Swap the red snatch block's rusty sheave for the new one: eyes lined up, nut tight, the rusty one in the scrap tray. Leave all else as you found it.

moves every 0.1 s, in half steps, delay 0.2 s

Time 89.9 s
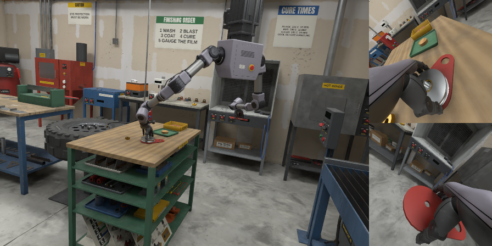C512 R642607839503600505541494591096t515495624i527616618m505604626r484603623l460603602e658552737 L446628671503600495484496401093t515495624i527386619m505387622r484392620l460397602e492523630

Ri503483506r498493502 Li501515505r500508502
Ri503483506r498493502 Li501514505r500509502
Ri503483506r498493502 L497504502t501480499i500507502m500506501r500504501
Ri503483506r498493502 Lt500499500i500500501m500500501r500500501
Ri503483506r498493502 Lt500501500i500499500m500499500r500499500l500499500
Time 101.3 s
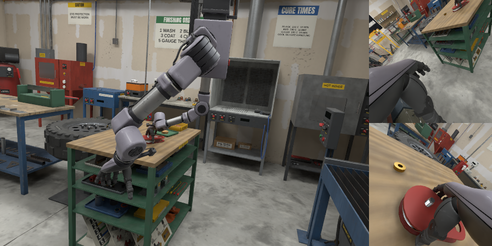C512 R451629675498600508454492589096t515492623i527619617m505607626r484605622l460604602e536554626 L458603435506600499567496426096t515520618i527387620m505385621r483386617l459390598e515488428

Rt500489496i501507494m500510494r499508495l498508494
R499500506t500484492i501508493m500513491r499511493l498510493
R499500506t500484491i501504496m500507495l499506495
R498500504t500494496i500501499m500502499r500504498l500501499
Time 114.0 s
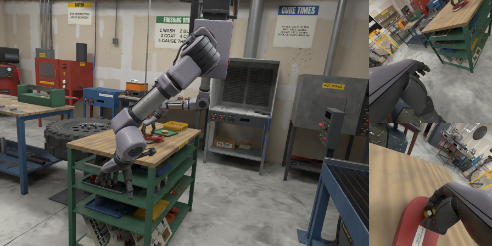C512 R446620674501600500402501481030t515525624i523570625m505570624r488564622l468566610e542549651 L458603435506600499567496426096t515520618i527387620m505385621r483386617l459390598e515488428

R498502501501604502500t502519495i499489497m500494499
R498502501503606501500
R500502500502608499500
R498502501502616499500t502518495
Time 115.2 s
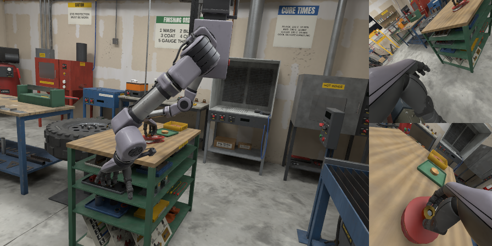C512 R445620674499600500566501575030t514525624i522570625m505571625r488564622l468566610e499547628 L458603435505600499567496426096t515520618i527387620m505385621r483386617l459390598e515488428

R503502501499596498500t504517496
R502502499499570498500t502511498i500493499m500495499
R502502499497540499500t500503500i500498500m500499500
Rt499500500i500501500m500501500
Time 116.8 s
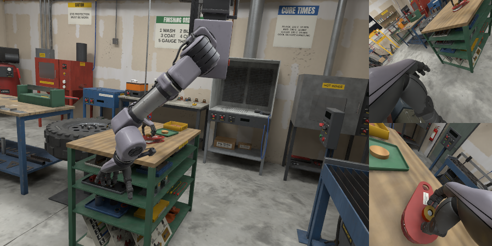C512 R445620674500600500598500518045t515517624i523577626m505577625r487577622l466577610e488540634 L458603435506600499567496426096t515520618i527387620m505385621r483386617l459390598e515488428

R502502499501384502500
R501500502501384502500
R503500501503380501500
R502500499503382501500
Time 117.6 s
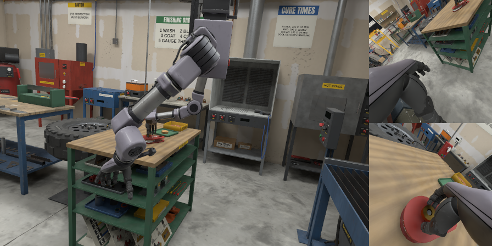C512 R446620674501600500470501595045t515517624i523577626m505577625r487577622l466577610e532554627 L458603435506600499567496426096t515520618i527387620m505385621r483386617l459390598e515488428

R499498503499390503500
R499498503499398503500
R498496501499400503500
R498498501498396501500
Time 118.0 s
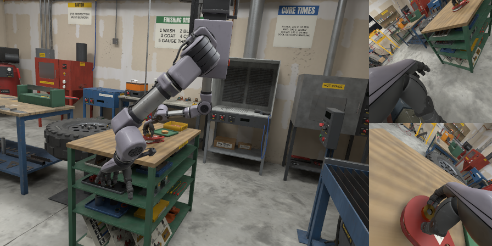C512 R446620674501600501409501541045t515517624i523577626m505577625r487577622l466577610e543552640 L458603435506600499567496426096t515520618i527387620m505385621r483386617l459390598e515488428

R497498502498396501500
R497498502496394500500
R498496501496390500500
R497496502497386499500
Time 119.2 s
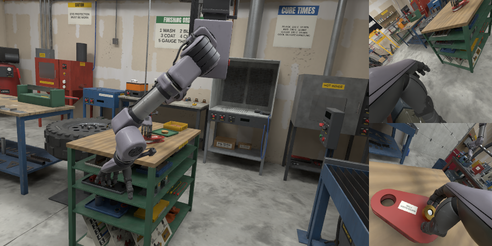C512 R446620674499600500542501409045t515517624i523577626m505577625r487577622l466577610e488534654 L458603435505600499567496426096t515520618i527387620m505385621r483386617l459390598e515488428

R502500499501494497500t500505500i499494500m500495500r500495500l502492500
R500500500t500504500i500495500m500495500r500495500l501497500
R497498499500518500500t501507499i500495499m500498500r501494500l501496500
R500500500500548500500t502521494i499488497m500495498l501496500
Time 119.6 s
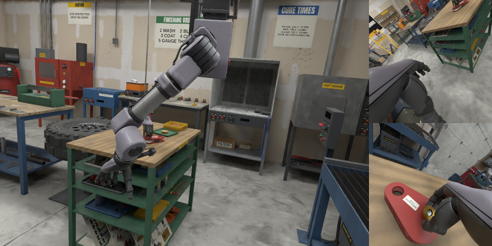C512 R446620674500600500558500418034t515522624i523571626m505572625r487572622l467571610e483531652 L458603435506600499567496426096t515520618i527387620m505385621r483386617l459390598e515488428

R501502502500578500500t503533488i498481494m500492497
R500500500501600502500t504531489i499482494
R500500500499616503500t504529490i498480494m500490497r500498500l501498500
R500500500499620503500t504526491i498481494m500491497l501498500
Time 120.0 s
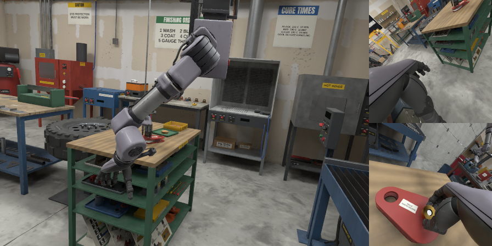C512 R446620674500600501520501402030t514526624i523571626m505571625r488566622l468567610e501539658 L458603435506600499567496426096t515520618i527387620m505385621r483386617l459390598e515488428

R499500498499618503500t504524492i499484496r500498500
R499500498499618503500t504521494i499486497m500493498
R500500500498614504500t504518495i499487497m500494499
R500500500499610503500t503516496i499488497
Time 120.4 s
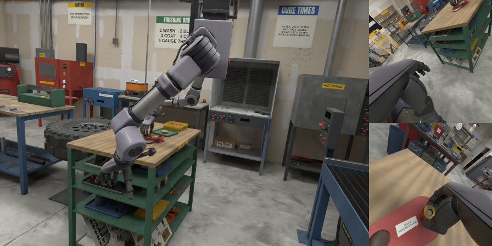C512 R446620674501600501437502422030t514526624i523570625m505570625r488564622l468565610e530545661 L459603435506600499567496426096t515520618i527387620m505385621r483386617l459390598e515488428

R499500498499610503500t503513497i499490498m500495499
R499500498502606503500t502512497
R500500500504602502500m500496499
R500500500503600501500
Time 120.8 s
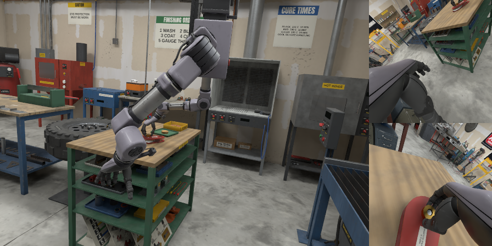C512 R446620674501600499400501493030t515525624i523571626m505570625r488564622l468565610e543550648 L458603435506600499567496426096t515520618i527387620m505385621r483386617l459390598e515488428

R497500499501602502500
R497500499503608501500i499489497
R498500501502612499500
R498500501502618499500t502514497
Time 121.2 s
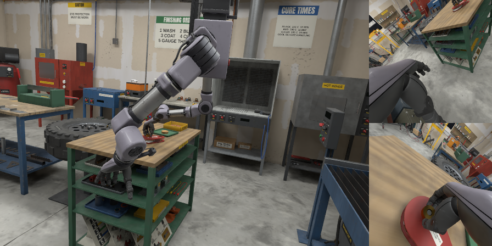C512 R446620674500600499423501563031t515525624i523570626m505570625r488564622l468565610e539554632 L458603435506600499567496426096t515520618i527387620m505385621r483386617l459390598e515488428

R498500501502618499500t502516496i499489497m500495498
R500500500502618499500t502518495i499488497
R500500500501618497500t502519495
R500500500501618497500t503520495i499488497
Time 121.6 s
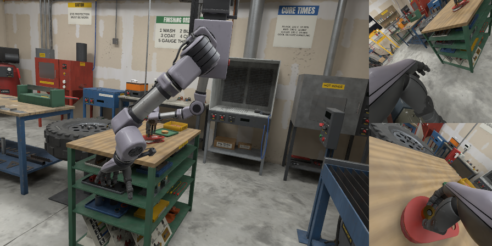C512 R446620674499600499499501600030t515524624i523570625m505570625r488564622l468565610e520553624 L458603435505600499567496426096t515520618i527387620m505385621r483386617l459390598e515488428

R498500501501620497500i499487497m500495499
R500500500500620496500
R500498500498618497500
R500498500499602498500
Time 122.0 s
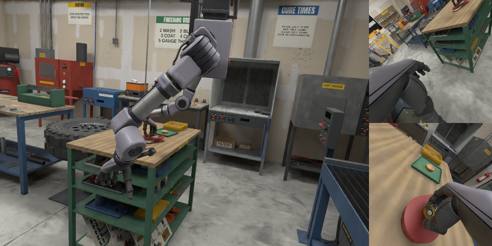C512 R445620674498600500576501565030t514525624i523570625m505570625r488564622l468565610e496545630 L458603435505600499567496426096t515520618i527387620m505385621r483386617l459390598e515488428

R502498499499582498500t503515496i499489497
R502498499499550498500t501506499i500495499m500498499
R500500500499520498500t499500500i500501500m500501500
R500500500t499500500r500501500l500501500
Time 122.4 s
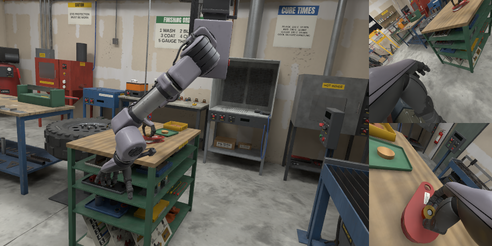C512 R445620674499600501600501502030t514525624i523570626m505570625r488564622l468565610e483536638 L458603435505600499567496426096t515520618i527387620m505385621r483386617l459390598e515488428

Rt500500499i500501500m500501500r500502500
Rt500499500i500501500m500501500l500502500
Rt501498500i500502500m500503500r500503500l499503500
Rt501494500i501505500m500506500r499507500l499507500
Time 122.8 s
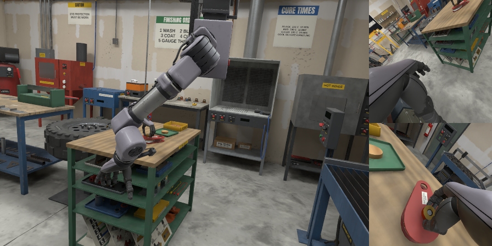C512 R445620674500600501600500498034t513523624i523572626m505572625r488565622l468566610e482535638 L458603435506600499567496426096t515520618i527387620m505385621r483386617l459390598e515488428

Ri500504500m500504500r499510500l498509500
Rl498508500
R500500500500494500500
R500500500500468500500m500499500r500502500
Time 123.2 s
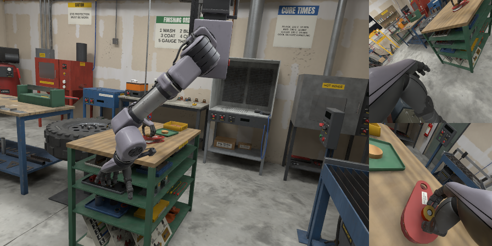C512 R445620674500600501600500498044t514518624i523576626m505577625r487574622l466574610e482535638 L458603435506600499567496426096t515520618i527387620m505385621r483386617l459390598e515488428

R501500497500438500500
R502502496500410500500
R502502499500392500500
R502502499502386499500
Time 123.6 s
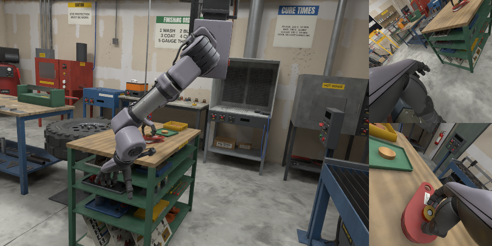C512 R445620674499600500595501530045t514517624i523577626m505576625r487577622l466577610e491542632 L458603435506600499567496426096t515520618i527387620m505385621r483386617l459390598e515488428

R502500499503382501500
R500500500501382502500
R503500501501384502500
R501498502501382502500
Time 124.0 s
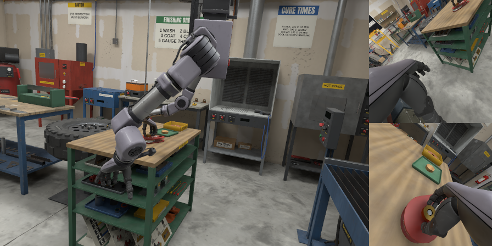C512 R446620674500600499540500592045t514517624i523577626m505576625r487577622l466577610e513552625 L458603435506600499567496426096t515520618i527387620m505385621r483386617l459390598e515488428

R503500501501380502500
R501500502501380502500
R501498502499386503500
R499496503499388503500
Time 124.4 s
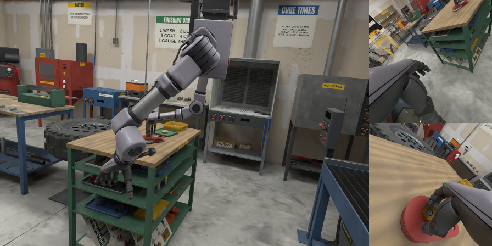C512 R446620674501600500455501589045t514517624i523577626m505576625r487577622l466577610e535554628 L458603435506600499567496426096t515520618i527387620m505385621r483386617l459390598e515488428

R499496503499394503500
R499498503499398503500
R498498501498400501500
R498498501498398501500
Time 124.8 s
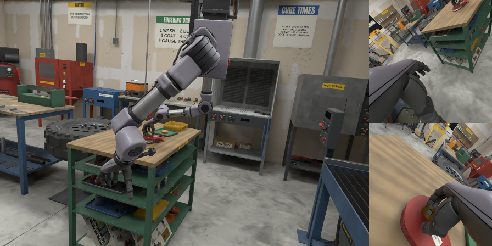C512 R446620674501600501404501528045t514517624i523577626m505576625r487577622l466577610e543551643 L458603435506600499567496426096t515520618i527387620m505385621r483386617l459390598e515488428

R498498501498396501500
R497496502497394499500
R497496502497388499500
R497496502497384499500
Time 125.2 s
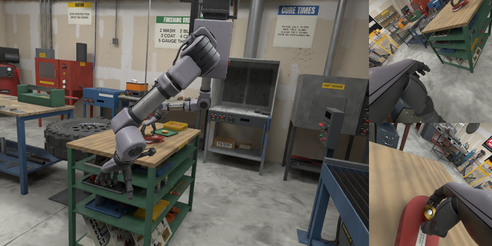C512 R446621674501600502411501454045t514517624i523577626m505576625r487577622l466577610e535546659 L458603435506600499567496426096t515520618i527387620m505385621r483386617l459390598e515488428

R497498502497380499500
R496496500497382499500
R496496498499382498500
R499496498500388496500
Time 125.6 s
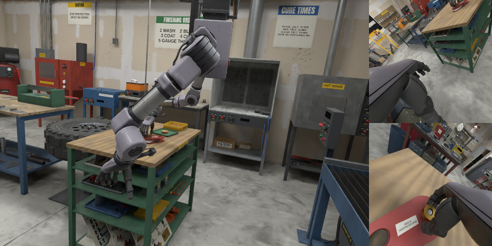C512 R446621674499600501477501403045t514517624i523577626m505576625r487577622l466577610e509541660 L458603435506600499567496426096t515520618i527387620m505385621r483386617l459390598e515488428

R498496497500406496500
R498496497501432497500t501503501i500496500m500497500r500497500l500499500
R502498499501464497500t501505501i499494500m500495500r500495500l501496500
Ri499494500m500495500l502492500
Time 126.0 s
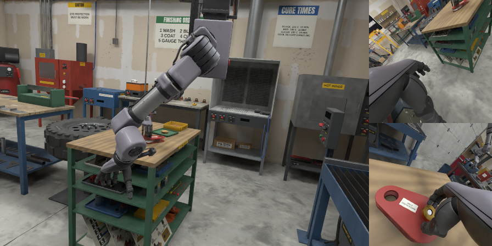C512 R445620674499600500549501413045t514517624i523577626m505576625r487577622l466577610e485532653 L458603435505600499567496426096t515520618i527387620m505385621r483386617l459390598e515488428

Rt500505500i499494500m500495500r500495500l501497500
R500500500502510499500t500502499i500498499m500499500r500495500l501497500
R498500501500538500500t501512497i499493498m500497499r501494500l501496500
R499500503500570500500t502525493i499487497m500494498
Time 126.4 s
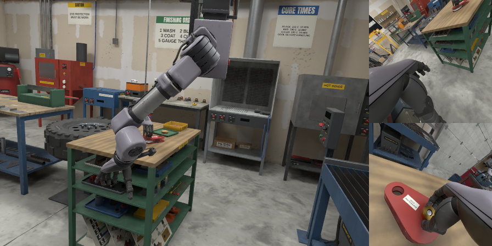C512 R446620674500600500557500418034t515522625i523570626m505571626r487571622l467571610e484532653 L458603435506600499567496426096t515520618i527387620m505385621r483386617l459390598e515488428

R501500502501594502500t504535487i498480494m500491497
R501500502499610503500
R502500499498618501500t504530489i498478494m500489497r500498500l501497499
R499500498498618501500t504526491i498481495m500490497
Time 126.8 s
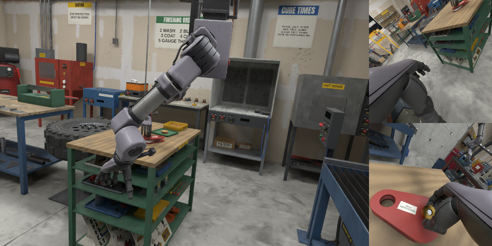C512 R446620674500600502504502400029t514526624i523571626m505570625r488566622l468567610e506541660 L458603435506600499567496426096t515520618i527387620m505385621r483386617l459390598e515488428

R499500498499618503500t504523493i499483496
R499500498500614504500t503518495i499486497m500494498
R499500498500614504500t503513497i499489498m500495499
R499500498500610504500t502508498i499492498m500497499
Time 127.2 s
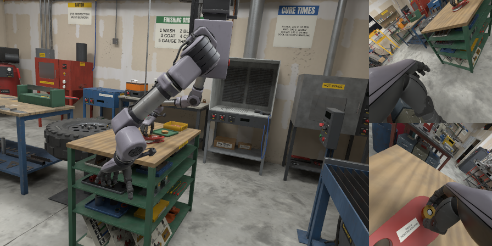C512 R446620674502600501426502432030t515526624i523571626m505570625r488564622l468564609e533546660 L458603435506600499567496426096t515520618i527387620m505385621r483386617l459390598e515488428

R500500500500604504500t502506499i499493499
R500500500501602502500t502505499i499494499
R499500498501604502500t502509498i499492498
R499500498503602501500t501512498i499490498m500496499
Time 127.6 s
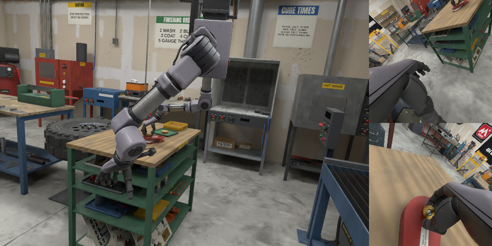C512 R446620674500600499400500506031t515524624i523571626m505570625r488564622l468564609e543551645 L458603435506600499567496426096t515520618i527387620m505385621r483386617l459390598e515488428

R499500498503606501500t501513497
R499500498503612501500t502516496i499489497m500495498
R497500499502618499500t502515496
R497500499502620499500t502513497i499490498m500496499
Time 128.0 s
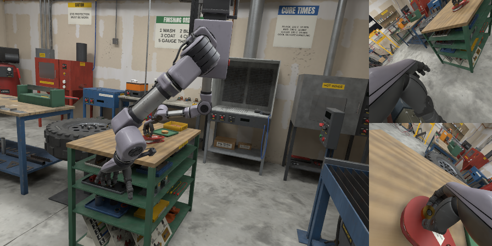C512 R446620674500600499433501574031t515524624i523570626m505570625r488564622l468564609e537554630 L458603435506600499567496426096t515520618i527387620m505385621r483386617l459390598e515488428

R497500499502618499500i499490498
R498500501502618499500t503516496i499489497m500495499
R498500501501616497500
R498500501501616497500t503515497i499490498m500496499
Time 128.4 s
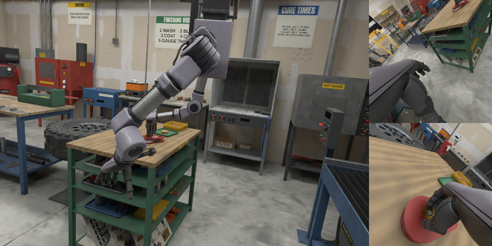C512 R446620674499600499515501599031t514524624i522570626m505570625r488564622l468564609e515552625 L458603435505600499567496426096t515520618i527387620m505385621r483386617l459390598e515488428

R498500501501618497500
R498500501499620498500
R498498501499610498500
R500498500499590498500t504513497
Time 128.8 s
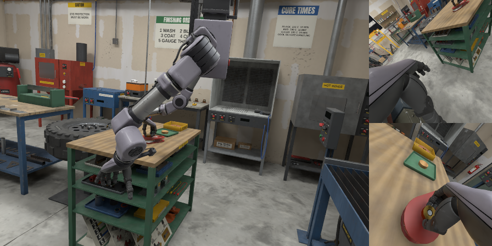C512 R445621674499600501585501553030t514524624i523570626m505570625r488564622l468564609e492543632 L458603435505600499567496426096t515520618i527387620m505385621r483386617l459390598e515488428

R500498500499560498500t502506499i500495499m500497499
R500498500497528499500t499500500i500499500m500499500
Rt499499500i500501500m500501500r500501500l500501500
hold
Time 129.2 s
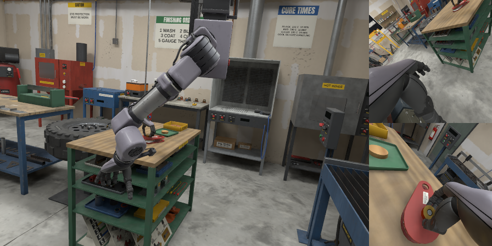C512 R446620674500600501600500499031t515524624i523570626m505570625r488564622l468564609e482535638 L458603435505600499567496426096t515520618i527387620m505385621r483386617l459390598e515488428

Rt500499500i500501500m500501500r500502500l500502500
Ri500501500m500501500r500502500l500502500
Rt500495500i500505500m500505500r499506500l499505500
Rt501495500i501506499m500506500r499510500l498510500
Ri500504500m500504500r499510500l498509500
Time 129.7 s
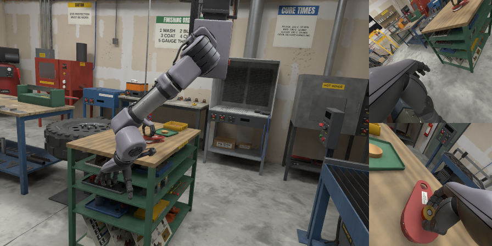C512 R445620674499600500600501498035t514522624i523573626m505572626r488566622l468566609e482535639 L458603435506600499567496426096t515520618i527387620m505385621r483386617l459390598e515488428

Ri500501500l499506500
R500502500500478500500i500499500
R500502500502446499500
R501502497502416499500
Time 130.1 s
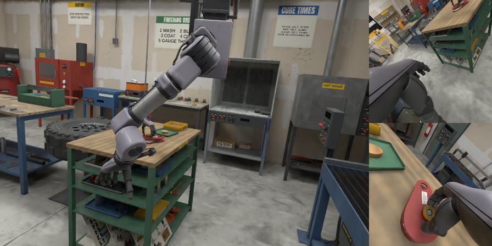C512 R445620674499600500600501500045t515517624i523577626m505577626r487577622l466576609e483536638 L458603435506600499567496426096t515520618i527387620m505385621r483386617l459390598e515488428

R502502499500398500500l500501500
R502502499500386500500
R502500499501382502500
R502500499501384502500
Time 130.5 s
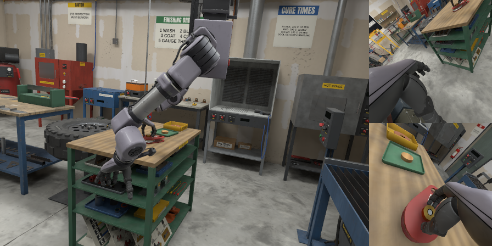C512 R445620674500600499579500561045t515517624i523576626m505577626r487577622l466577609e499547628 L458603435506600499567496426096t515520618i527387620m505385621r483386617l459390598e515488428

R503500501503382501500
R503500501501382502500
R502500499501384502500
R500498500501384502500
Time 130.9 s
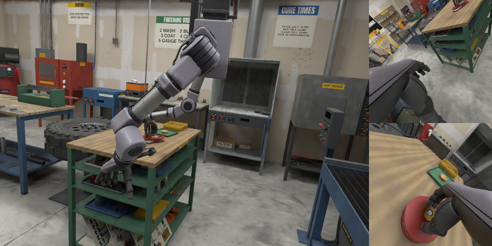C512 R446621674501600500503500600045t515517624i523576626m505577626r487577622l466577609e523554625 L458603435506600499567496426096t515520618i527387620m505385621r483386617l459390598e515488428

R501498502499382503500
R502498503499388503500
R499498503499394503500
R498498501499396503500
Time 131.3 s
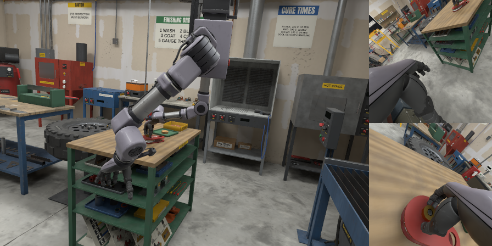C512 R446621674501600500426501567045t515517624i523576626m505577626r487577622l466577609e540554634 L458603435506600499567496426096t515520618i527387620m505385621r483386617l459390598e515488428

R499498503499398503500
R501498502498398501500
R498496501497396499500
R497496502497394499500
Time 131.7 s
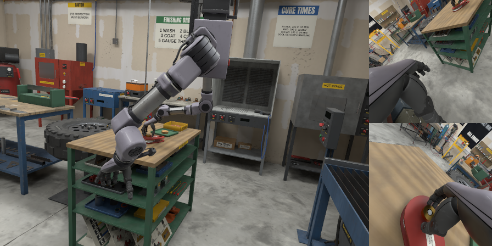C512 R446621674501600502400501497045t515517624i523576626m505577626r487577622l466577609e542549651 L458603435506600499567496426096t515520618i527387620m505385621r483386617l459390598e515488428

R497498502497388499500
R498498501497386499500
R497496499497384499500
R497496499497384499500
